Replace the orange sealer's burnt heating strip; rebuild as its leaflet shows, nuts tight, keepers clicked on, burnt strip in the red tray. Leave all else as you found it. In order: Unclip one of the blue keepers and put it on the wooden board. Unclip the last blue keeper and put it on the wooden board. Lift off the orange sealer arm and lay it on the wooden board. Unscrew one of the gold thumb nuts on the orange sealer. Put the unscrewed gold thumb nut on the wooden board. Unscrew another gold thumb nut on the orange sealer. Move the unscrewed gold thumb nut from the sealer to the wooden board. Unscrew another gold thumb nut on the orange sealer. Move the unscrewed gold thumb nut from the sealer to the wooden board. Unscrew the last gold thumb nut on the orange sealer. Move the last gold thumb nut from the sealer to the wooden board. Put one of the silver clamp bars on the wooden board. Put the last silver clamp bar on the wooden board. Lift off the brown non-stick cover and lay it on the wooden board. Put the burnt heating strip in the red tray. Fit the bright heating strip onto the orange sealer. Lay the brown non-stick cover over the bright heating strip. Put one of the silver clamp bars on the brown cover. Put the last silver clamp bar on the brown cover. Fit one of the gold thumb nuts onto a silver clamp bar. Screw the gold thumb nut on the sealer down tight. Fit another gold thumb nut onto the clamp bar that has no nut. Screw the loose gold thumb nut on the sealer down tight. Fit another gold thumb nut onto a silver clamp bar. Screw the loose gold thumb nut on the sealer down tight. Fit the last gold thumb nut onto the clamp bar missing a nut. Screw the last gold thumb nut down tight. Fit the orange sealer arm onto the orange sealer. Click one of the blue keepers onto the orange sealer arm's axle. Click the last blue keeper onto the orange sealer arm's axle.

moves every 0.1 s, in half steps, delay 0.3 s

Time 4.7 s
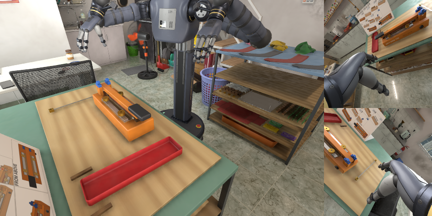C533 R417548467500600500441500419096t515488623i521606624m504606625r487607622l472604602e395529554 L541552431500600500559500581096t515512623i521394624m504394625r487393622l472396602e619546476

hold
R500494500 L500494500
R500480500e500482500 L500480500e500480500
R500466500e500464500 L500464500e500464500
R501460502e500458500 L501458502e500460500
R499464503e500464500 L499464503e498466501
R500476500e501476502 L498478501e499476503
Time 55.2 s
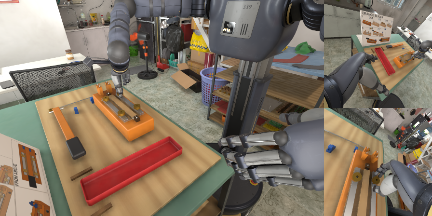C533 R452585418500600500469500595030t515525624i524570626m506570625r490540566l479539559e460508467 L538546304481557580592482535096t515512623i521394624m504394625r487393622l472396602e627549319

R500500500500494500500t500503500i500496500m500495500
R500500500500480500500t500498500i500501500
R500500500500462500500t500501500i500499500m500499500
R500500500500434500500t501507498i499497499m500498498r500500498l500500499e498480526
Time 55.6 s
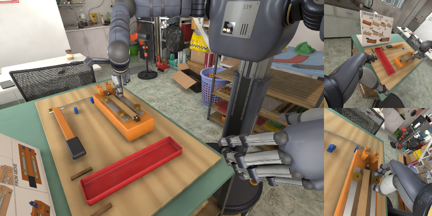C533 R452585418500600500466500594022t515528624i524565625m506565625r490540566l479539559e460508467 L538546304481557580592482535096t515512623i521394624m504394625r487393622l472396602e627549319

R500500500500408500500t501509498i499496499m500497498r500500497l501500497
R500498500500398500500t500506499r500500497e498474560
R501498502500396500500t499506499r500500497l501500497
R501500502498394501500t499508498i500496499m500496499r500500497
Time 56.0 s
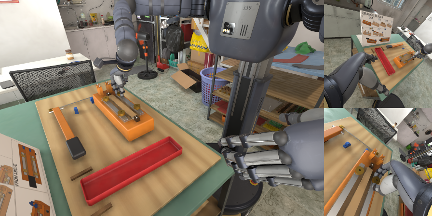C533 R452585418500600500426500567020t516528624i523564625m506564625r490540564l479539558e460504472 L538546304481557580592482535096t515512623i521394624m504394625r487393622l472396602e626550318

R501500502498394501500t499510498r500500497l500500498
R500500500500394500500t499511497i500495498m500495498r500500497l500500498e521518614
R500500500500396500500t499510497l500500498
R499500503497402499500t500511497i499494499m500493498r500501497l500501498
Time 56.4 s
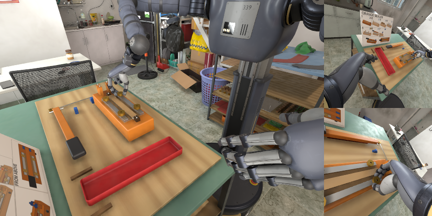C533 R453585418500600500400500492020t516529624i523564625m506564625r490540561l479539555e461501491 L538546304481557580592482535096t515512623i521394624m504394625r487393622l472396602e626549318

R499500503499410498500l500501498
R498500501500424500500
R498500501497442499500r499501499l500501499e509478516
R498500501499452498500
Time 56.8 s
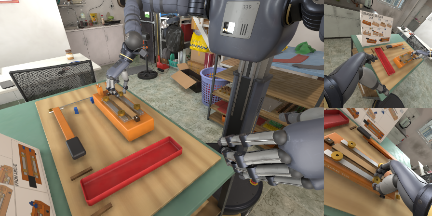C533 R453585418500600501433501426019t515529624i524563625m506564625r491541557l479540552e467503509 L538546304481557580592482535096t515512623i521394624m504394625r487393622l472396602e627549319

R500500500499456498500t499509498i500495499m500495498r499501499l500501499
R498500501500456500500t499507498i500496499m500496498r500502499e499484494
R498500501500456500500e499504498
R498500501500456500500t500508498i499497499
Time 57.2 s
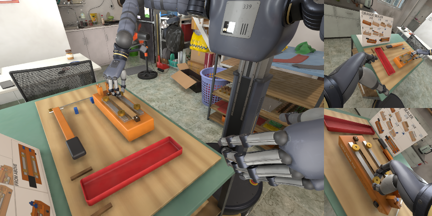C533 R453585418500600500468500405019t515529624i524562625m506563625r490542556l478541551e468498510 L538546304481557580592482535096t515512623i521394624m504394625r487393622l472396602e627549319

R498500501500458500500t500510498m500495499e498532501
R498500501500456500500t500511497i499496498
R498500501500452500500t499513497i499495498m500495498e496542500
R500502500500436500500t499512497m499494498e491550484 Le500494500
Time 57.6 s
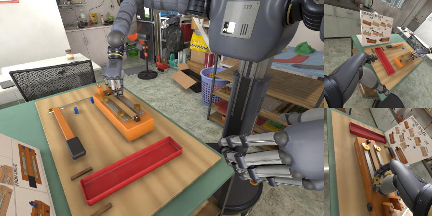C533 R453585418500600500500500400019t516528624i524563625m506563625r490543556l478542551e467501510 L538546304481557580592482535096t515512623i521394624m504394625r487393622l472396602e626549318

R500500500500418500500
R499500498500404500500
R499500498500396500500
R499500498502392499500
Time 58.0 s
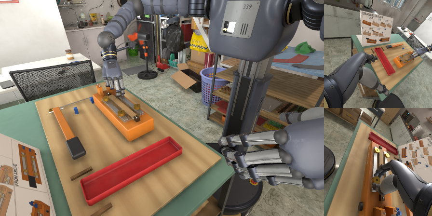C533 R452585418500600500547500412019t515529624i524563625m506564625r490543556l478542551e465510507 L538546304481557580592482535096t515512623i521394624m504394625r487393622l472396602e627549319

R501500497502394499500e482508403
R501500497502426499500
R502500499502468499500
R502500499
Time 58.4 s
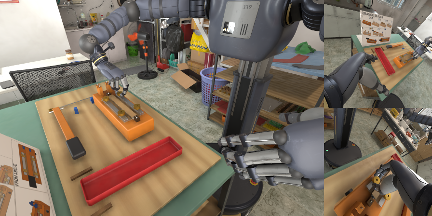C533 R452585418500600499596500471019t516529624i524563625m506563625r490543556l478542551e461513488 L538546304481557580592482535096t515512623i521394624m504394625r487393622l472396602e627549318

hold
Rt498511497m500496498
R502500499503502501500t499505499i500498500m500498499
R502500499501506502500t500499500i500501500m500501500
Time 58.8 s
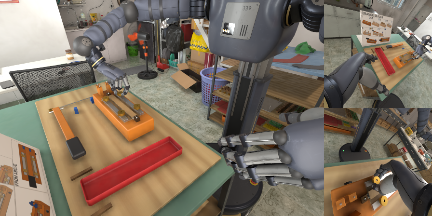C533 R452585418501600499599499485019t516529624i524563625m506563625r490543556l478542551e460514484 L538546304481557580592482535096t515512623i521394624m504394625r487393622l472396602e626549318

R502500499501538502500t500498500i500502500m500502500
R502502499503578501500t500497500i500503500m500503500e510494565
R499500503500600500500i500503500m500503500
R500500504500606500500e524484594
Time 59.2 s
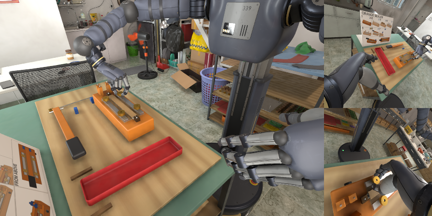C533 R452585418500600500596500472022t516527624i524564625m506564625r490543556l478542551e461514488 L538546304481557580592482535096t515512623i521394624m504394625r487393622l472396602e627549318

R500500504500600500500m500502500r500498504l500499503
R501498502498588501500t499500500i500501500r500499504e523478563
R500498500498580501500i500501500r500498507l501498506 L499500498
R500500500500568500500l500499504
